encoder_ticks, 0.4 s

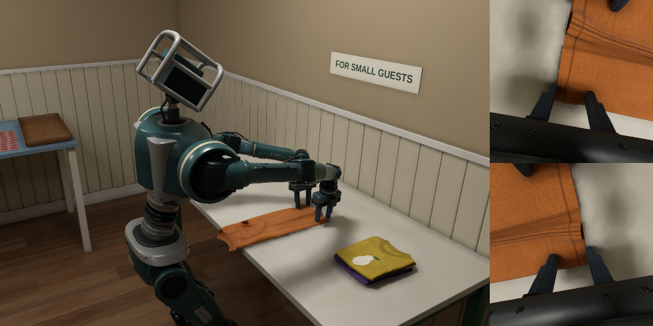R joints 81 6 -112 40 -70 64 120, 599 -78 18, 0 13 -99, 100 1 0, 44. L joints 69 3 -76 38 -107 77 123, 597 50 17, 1 -12 -99, -100 -1 -1, 45. Torso joints 411. Base. Camera -415 -1232 874, 46 80 -38, 87 -49 0
2972,2118,768,2507,1246,2780,3413,44,2832,2080,1180,2476,828,2922,3452,45,411,0,0,2048

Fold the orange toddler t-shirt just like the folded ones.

2989,2133,766,2544,1244,2783,3433,44,2837,2093,1180,2505,829,2934,3467,45,411,0,0,2048
